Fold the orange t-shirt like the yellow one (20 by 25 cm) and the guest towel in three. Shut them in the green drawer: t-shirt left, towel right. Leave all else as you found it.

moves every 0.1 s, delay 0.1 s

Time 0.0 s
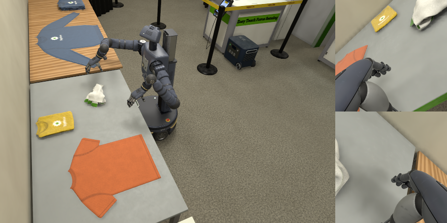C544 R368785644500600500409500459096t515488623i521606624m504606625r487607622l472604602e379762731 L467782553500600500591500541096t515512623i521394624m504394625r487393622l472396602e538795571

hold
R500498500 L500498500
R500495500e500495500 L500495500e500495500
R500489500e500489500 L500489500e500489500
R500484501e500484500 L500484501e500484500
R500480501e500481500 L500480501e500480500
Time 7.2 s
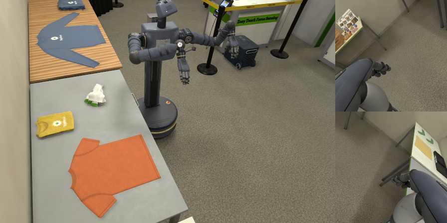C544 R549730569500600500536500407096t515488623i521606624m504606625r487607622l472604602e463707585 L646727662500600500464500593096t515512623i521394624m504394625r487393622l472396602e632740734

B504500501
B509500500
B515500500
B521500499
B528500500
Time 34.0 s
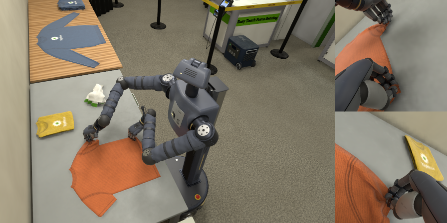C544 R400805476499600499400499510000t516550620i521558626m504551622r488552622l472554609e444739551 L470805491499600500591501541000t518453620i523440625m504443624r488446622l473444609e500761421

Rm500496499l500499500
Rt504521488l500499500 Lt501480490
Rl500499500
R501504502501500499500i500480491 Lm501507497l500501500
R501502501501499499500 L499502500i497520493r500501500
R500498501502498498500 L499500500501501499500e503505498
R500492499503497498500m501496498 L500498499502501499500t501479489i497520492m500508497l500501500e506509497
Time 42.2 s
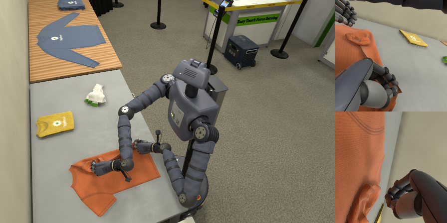C544 R425789419443550565426501433000t516550620i521557626m504551623r488551622l472553609e460740481 L479792470465553577591500542000t518452621i524440626m504445625r488449622l472447609e551772370

R500499501499500499500 L500501501
R499497503497501498500m500501501 L500501502502500501500
R497494506495502496500t499495502i500497500m500497500e492504512 L499502503503500501500
R496492509493502495500t500496502i500497500m500496500e489507517 L499502504504500502500
R495492511492502493500t500498502i500497500 L499502505505500502500
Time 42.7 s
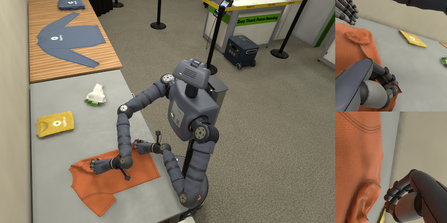C544 R425788421446556563424500434000t515540623i521554626m504552625r488551622l472553609e458740483 L479793471464551578591500542000t518452621i524440626m504445625r488449622l472447609e552773371

R493491513490502492500t500501501i500498500 L499503505506500502500
R493490515489502491500t500503500 L499503504506500503500
R493490517488501490500t500504500i500498499 L500503503505500503500
R493490518488500490500t501510496i499493497m500497499 L501503501504500502500
R492491519488500489500t503522490i498486494m500494497 L502502499504500501500
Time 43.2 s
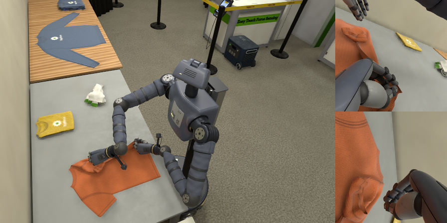C544 R421784428458575551423500436000t515541624i522551626m504550625r488551622l472553609e450740497 L479794473462541583591500542000t518452621i524440626m504445625r488449622l472447609e557777373

R492493519488499489500t503517493i498489496m500495498 L502502497503500501500
R492494519488498489500t502506498i500495498m500498499 L503501495503500502500
R493494520488497490500t501499500i501498499m501500500e491500540 L503501495503500502500
R492494521488496490500 L504502494
R492495521488496489500t501500499 L504501493502500501500
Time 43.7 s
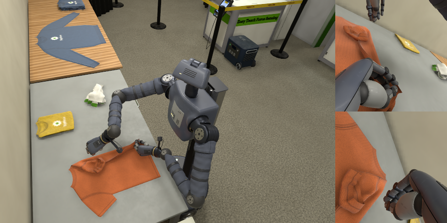C544 R418780437472591531425500433000t514542623i522551626m504549625r488551622l472553609e444741517 L480794471461536585591500541000t518452621i524440626m504445625r488449622l472447609e563777373

R492496521489496489500 L504501493
R492496520489496489500 L504501492
R493496520490496489500 L505501493e504494493
R493496519491496490500 L504502494e504495494
R494497516492496492500 L503502494e506496496
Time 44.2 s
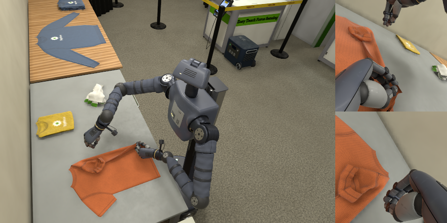C544 R415778448490599510431500428000t515541623i522551625m505549625r488551622l472553609e443743538 L482795467461534586591500541000t518452621i524440626m504445625r488449622l472447609e567775371

R495499513493496493500 L503502494e507497497
R496499511495497494500 L503502495e505498498
R497500508497498496500t501502500 L502501497e503499498
R499500503498499498500 Le501499499
R500500501 L500500500
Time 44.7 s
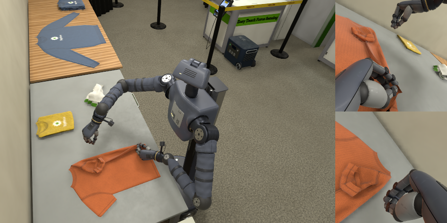C544 R413778453500600500435500424000t515541623i522551625m505549625r488551622l472553609e445743549 L484796465461534586591500541000t518452621i524440626m504445625r488449622l472447609e570774369

hold
Rt501503500i499497499
hold
Lt500484492i496517493m500506497
Lt499490496i497514495m500504498
Lt499491496i498513495
Rt501502499 Lt499498500i499510497m500502499r500497500l500497500
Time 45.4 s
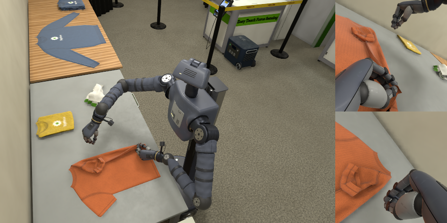C544 R413778453500600500435500424000t515541624i521551626m504550625r488551622l472553609e445743550 L484796465461534586591500541000t517453621i522440626m504445625r488449622l472447609e570774369

Lt498509503i499503499m500497500r500493500l500494500
Ri500497500 Lt498513503i499500499m500496500r500492500l501493500
Lt499514502i499496499m500493500r500492500l500493500
Li500495500m500495500l500494500
Lt500504500r500497500
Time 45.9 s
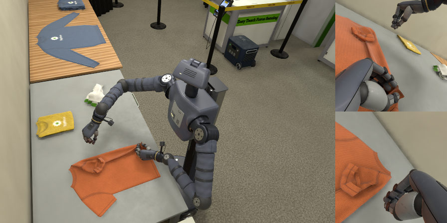C544 R413778453500600500435500424000t515541624i521550626m504550625r488551622l472553609e445743550 L484796465461534586591500541013t515467624i521439625m504439625r488439622l473438609e570774369

hold
L501500499t500502500i500497500m500498500r500497500l500497500
Ll500497500
Rt501502499 Lt500504500i500496500m500496500r500495500l500495500
Ri500499500
L500500499
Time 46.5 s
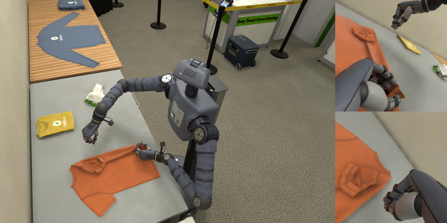C544 R413778453500600500435500424000t514540624i521550625m505549625r488551622l472553609e445743550 L484796465461534586591500541022t515472624i521434625m504435625r488434622l472432609e570774369

hold
L500500499500500499500t500503500i500497500m500497500r500497500l500497500
L501500499
L503498494498501499500t500505500i500495500m500495500r500496500l500496500
L507497485495501498500l500497500
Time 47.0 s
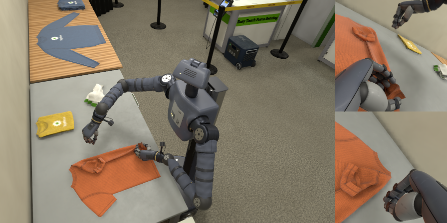C544 R413778453500600500435500424000t515541623i522551626m505549625r488551622l472553609e445743550 L484796464461534586591500541030t515475624i521431625m504431625r488430622l472428609e570773369

L509495477493500497500t500504500i500496500m500496500r500496500l500496500
L510493473491500496500
L508492474490500496500t500503500i500497500m500497500r500497500l500497500
R500500500 L506492479489501495500
Rt501503499 L503492482488502495500t500502500r500498500l500498500
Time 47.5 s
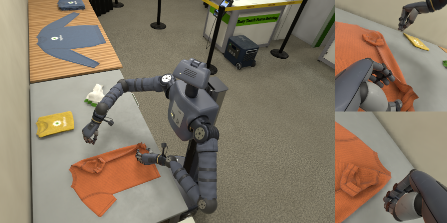C544 R413778453500600500435500424000t515541623i522551626m505549625r488551622l472553609e445743550 L488794453464548580591500541040t515480624i521425625m504425625r488425622l472423609e573761360

Rt501503500i499497499 L500491483488503495500r500499500
L499491483487504495500t500502500i500499500m500499500r500499500l500499500e488470486
L498490483486505495500
L497489483486505495500t500502500i500498500m500498500r500499500l500499500
L496489484486505494500i500499500
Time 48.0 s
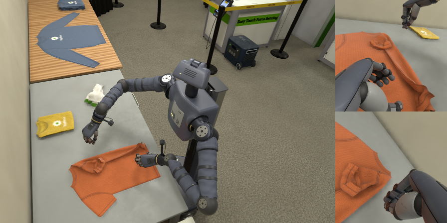C544 R413778453500600500435500424000t515541624i521551626m505549625r488551622l472553609e445744550 L489790443473568568593501536045t515483624i521423625m504423625r488423622l472421609e568746352

L495489485485505494500i500499500r500498500l500498500
Rt501502499i500498499 L495490486485505495500i500499500
L494490485485505495500t500502500i500498500m500499500r500498500
L494490485485505496500
L494490485486504496500t500502500i500498500m500498500r500498500l500498500e485478499
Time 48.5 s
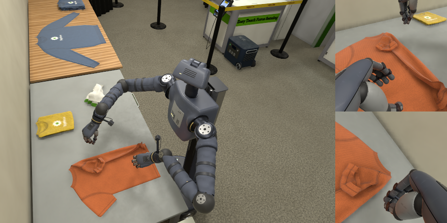C544 R413778453500600500435500424000t515541624i521551626m505549625r488551622l472553609e445744550 L487785434486586550596500527048t515485624i521422625m504422625r488421622l472419609e561734349

L494490486486503496500
L493490486485503496500t500502500i500498500m500497500r500498500l501497500
L492491486485503497500
L492491486486503497500t500503500i500498500m500498500r500498500l500498500
L491491486487503497500l500499500
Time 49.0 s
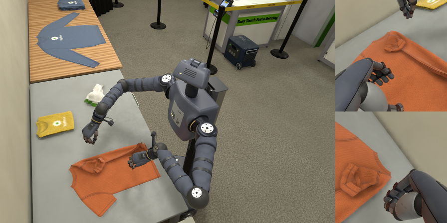C544 R413778453500600500435500424000t515541624i521551626m505549625r488551622l472553609e445743550 L484780425495597526598500521054t514487624i521419625m504418625r488418622l473415609e553724349

L491491488487502498500i500498500m500498500r500498500l500499500
Rt501503500i500497499 L492492490489502498500t501501500l500499500
L493494491491502498500t501501500i500498500l500499500
Rt501503499 L494496493493502499500r500499500
Ri499497499 L496497495495501499500t500501500
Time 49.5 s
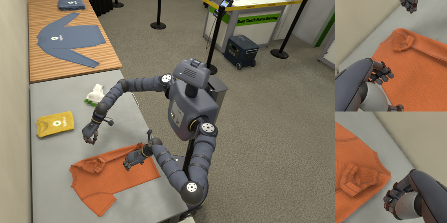C544 R413778453500600500435500424000t515541624i522551626m504550625r488551622l472553609e445743550 L479776418500600505599499517058t515490624i521416625m504416625r488416622l472413609e546718351

hold
L500499500499500500500
Rt501502499
hold
R500500501 L499500500t500502500i500499500m500498500r500499500l500499500
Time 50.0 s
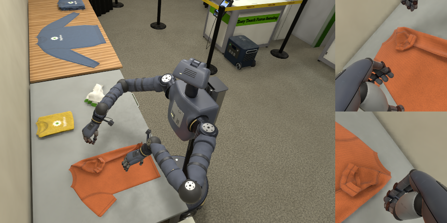C544 R413778453500600500435500424000t515541624i521551626m504550625r488551622l472553609e445743550 L479775417501600500599499516060t515490624i521416625m504416625r488415622l472413609e545717352

R501500503500499500500 L497500499500502500500
R502500505500498500500i500498499 L494500498500504500500t500503500i500497500m500497500r500497500l501500500
R503500507500497500500t500499500i500501500m500503500r500503500l500503500 L492500497500505501500l501500500
R504500509500496500500t500494500i500510501m499508500r500508500l501505500 L490500497500506501500t500504500i500496500m501496500r500495500l501498500e502497500
R506500511500494500500t500494501i500508500m500509500l499507500e503497514 L488501497500507500500l500498500e501496500
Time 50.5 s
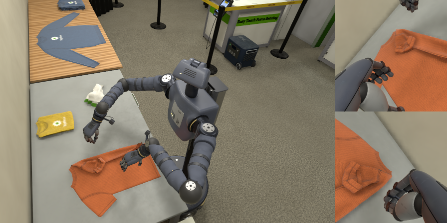C544 R414778455500600500438500422000t515540623i521552626m504551625r488553622l472555609e446743552 L476775416500600500599500510066t515493624i521413625m504413625r488412622l473412609e545717351

R508499513500493500500t500493501i500508500m500508500r500507500l500508500 L485500497500508500500t500505500i500495500m500495500r500495500l499495498e499496500
R509498514500493500500m500506500r500505500l500507500 L484500498500509501500l499495498
R511502515500492500500t500494500i500505499m500506500r500506500l501507500 L484502499500510500500t500505500i500495500m500495500r500496500l499494498
R512500515500492500500 L482502499500510500500
R513500515500492499500t500495500i500505500m500505500r500505500l500505500 L481501499500510501500t500505500i500496500m500496500r500496500l500494497
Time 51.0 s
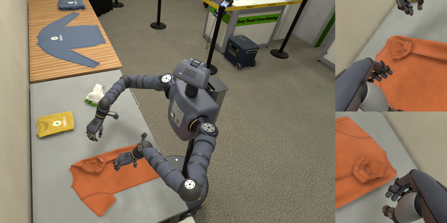C544 R419778462499600500449500414017t514531624i521563625m504563625r488564622l472566609e448742560 L468776415500600500600500494080t515500624i521406625m504406625r487406622l472407608e544715352

R513499515500491499500 L482502500500510501500t500503500
R514500515500490500500t501495500i500505500m500505500r500505500l500505500 L482502501500510500500t500504500i500497500m500496500r500496500l500496498
R515500515500490500500l500503500 L481502501500511500500t500502500
R516500515500490500500t500495500i500505500m500505500r500505500l500504500 L480502502500511500500t500503500i500497500m500496500r500496500l499494497
R517500516500490499500t500496500l500503500 L479503502500511501500
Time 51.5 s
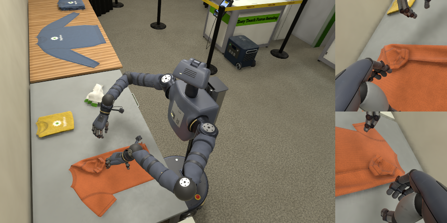C544 R426778470499600500464500407030t515524624i521569625m504570625r488570622l472572609e452741570 L457777415500600499597500474090t515506624i522401625m504401625r487400622l473403606e539715354

R518500516500490499500t500495500i500505500m500505500r500505500l500505500 L479503503501511501500t500503500i499497500m500497500r500497500l499495498
R519500516500489500500m500503500 L477504505500512500500
R521500517500488500500t500495500i500505500m500504500r500505500l500505500 L475505508500513500500t500502499i500498499m500497500r500497500l500496498
R523502519500487499500 L472506511500514500500l500498499
R525502520500486499500t500495500i500505500m500505500r500505500l500505500 L471508513500514500500t500503499i500497499m500497500r500497500l500498499e473506516
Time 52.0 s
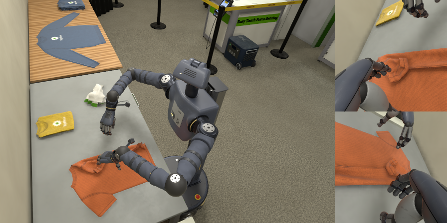C544 R436778479499600500484500401044t515518624i521576625m504576625r488577622l472579610e457738579 L445780418500600500588500453096t515509624i521397625m504396625r487396622l472397603e530716358

R526502520500486500500r500503500 L471509515500513501500e471507519
R526502518500486500500t500495500i500505500m500505500r500505500l500504500 L472510515500512501500
R526502515500487499500r500503500 L475511514500511501500
R525501513501488499500t500495500i500504500m500504500r500505500l500504500 L479512512500509500500
R523502511501490500500r500503500 L483513510500507500500
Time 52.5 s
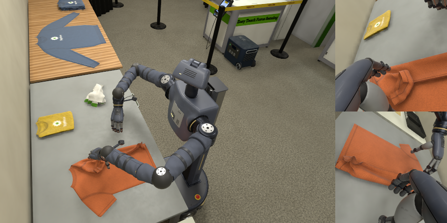C544 R450779489500600500509500400056t515511624i521583625m504583625r488583622l472585610e464735589 L430785426500600500576500435096t515512623i521394624m504394625r487393622l472396602e516722368

R520502509500491500500t500496500i500504500m500504500r500504500l501502500 L486513508500505501500
R517502507500493499500l501502499 L490513506500503501500
R513502506500494499500t500497500i500503500m500503500r500502500l500502499 L492512505500502500500
R510502505500496500500 L494510503500502500500
R507501503500497500500 L497507503
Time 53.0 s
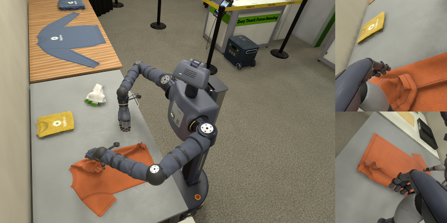C544 R459780493500600500523500403066t515506624i521588625m504588625r488588622l473587610e468732593 L424792429500600500571500429096t515512623i521394624m504394625r487393622l472396602e509728375

L499503501
R501500500
hold
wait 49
L500503500
L500507500
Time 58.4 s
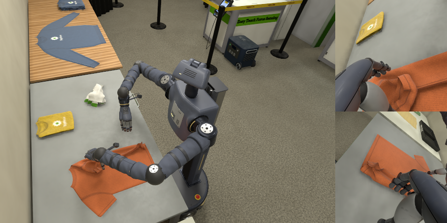C544 R460780493500600500525500403068t515506624i521588625m504588625r488588622l473587610e469732593 L423793430500600500570500429096t515512623i521394624m504394625r487393622l472396602e508730376

L501510500
L501512500
L502513499
L502512499
L503509498e501500499
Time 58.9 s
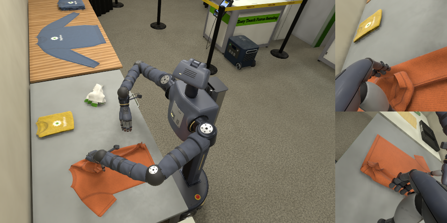C544 R460780493500600500525500403068t515506624i521588625m504588625r488588622l473587610e469732593 L424798430500600500570500429096t515512623i521394624m504394625r487393622l472396602e509733377

L504507497e502500498
L507504493
L510503490
L511502488
L512501488
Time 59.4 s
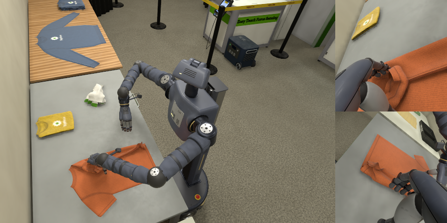C544 R460781494500600500525500403068t515506624i521588625m504588625r488588622l473587610e469732593 L427802427500600500570500429096t515512623i521394624m504394625r487393622l472396602e511734374

L511501489
L511501489499500500500
L511501490
L510500489
L510500489
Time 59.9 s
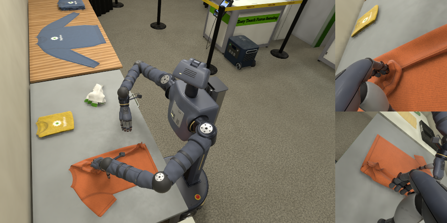C544 R460781493500600500525500403068t515506624i521588625m504588625r488588622l473587610e469732593 L433802421499600499570500429096t515512623i521394624m504394625r487393622l472396602e517734369

L511501489
L511501489e511497491
L510501489e510497492
L510500489e511499492
L511500490e511499492
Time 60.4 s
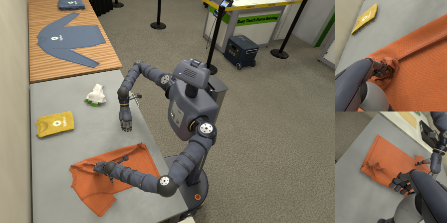C544 R460780493500600500525500403068t515506624i521588625m504588625r488588622l473587610e469732593 L438803415499600499570500429096t515512623i521394624m504394625r487393622l472396602e523733364

L511500490e512499492
L510500489e511500493
L511500489e511499493
L511500488e513497492
L511500488
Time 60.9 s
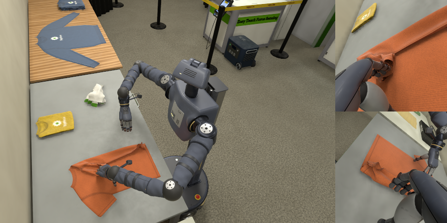C544 R460780493500600500525500403068t515506624i521588625m504588625r488588622l473587610e469732593 L444803409500600499570500429096t515512623i521394624m504394625r487393622l472396602e529732360

L511500489
L511500489
L510500490
L509499491
L508498492
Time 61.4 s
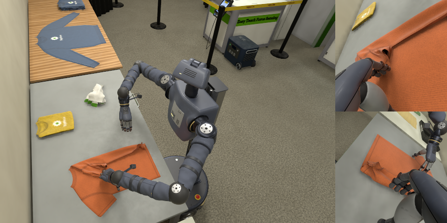C544 R460780493500600500525500403068t515506624i521588625m504588625r488588622l473587610e469732593 L449803403500600499570500429096t515512623i521394624m504394625r487393622l472396602e535732357

L507496493
L507494494500499500500
L506490494500498500500
L506488493500498500500
L505486495500498500500
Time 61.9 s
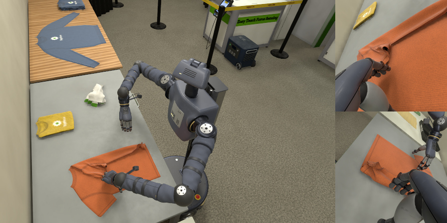C544 R460780493500600500525500403068t515506624i521588625m504588625r488588622l473587610e469732593 L453800400500600499571500430096t515512623i521394624m504394625r487393622l472396602e540731354

L505485495500497500500
L504485497
L503487497500498500500
L502490499e503491498
L501492498500499500500
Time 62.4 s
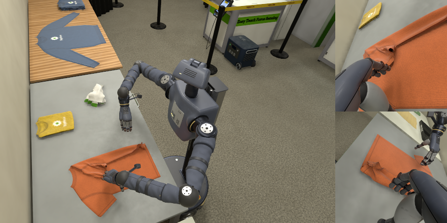C544 R460780493500600500525500403068t515506624i521588625m504588625r488588622l473587610e469732593 L456793397499600499574500433096t515512623i521394624m504394625r487393622l472396602e544727352

hold
hold
hold
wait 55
R501500500t500501500i500499500m500499500 L499499503501499500500
Rt500502500m500500501r500499500l499502499 L497498506501497500500
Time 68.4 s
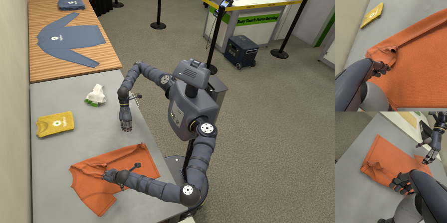C544 R460780493500600500525500403068t515506624i521588625m504588625r488588622l473587610e469732593 L456791397499600499574500433096t515512623i521394624m504394625r487393622l472396602e545725352

R502501499500499500500i500498500m500498500l499504499 L494498509500497500500
R503502499t500502500i500497500m500497500r500497500l499501499 L493498510500496500500
R503502499500499500500t500505500i500497500m500499499l500501499 L491499512500495499500
R503502499500499500500t500503500i500497500m500497500r500497500 L490499514500495499500
R504503499500498500500t500504500i500497500m500498500l500499500 L490499515500494500500
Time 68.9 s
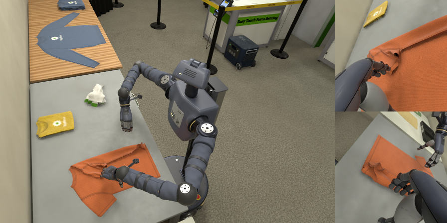C544 R462781493500600500526500403062t515509624i521585625m504586625r488586622l472587609e468732593 L453790401500600500579500438096t515512623i521394624m504394625r487393622l472396602e541724353

R504503499t501509500i500495500m500497500r500497500l500496500 L490499515500494500500
R505503498500499500500t500502500i500499500m500499500 L489498516500494500500
R505503498500499500500t500507500i500496500m500497500r500496500l500496500 L489498515500493500500
R505504498500498500500t500499500i500498500m500497500l500498500 L490499515500493500500
R505504499t500503500i500497500m500499500r500496500l500497500 L490500515500494500500
